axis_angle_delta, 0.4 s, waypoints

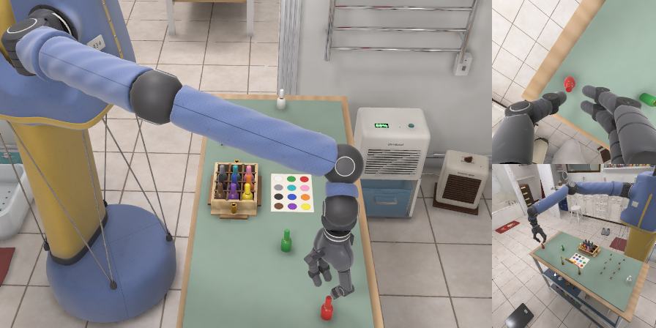R 1009 -515 126, -1 1 -100, -77 64 1, 26, tips 0 -25 177, 15 24 178, -15 23 178. Base. Camera 1114 -1448 1309, -24 71 -66, 95 32 0

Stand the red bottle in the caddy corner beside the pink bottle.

position: 1.1 -0.7 -1.0; rotation: -0.69 -0.73 0.02 1.1; gripper: 2.6; thumb: 0.0 0.0 0.0; index: 0.0 0.1 0.0; middle: 0.0 0.0 0.0
base: 0.0 0.0 0.0
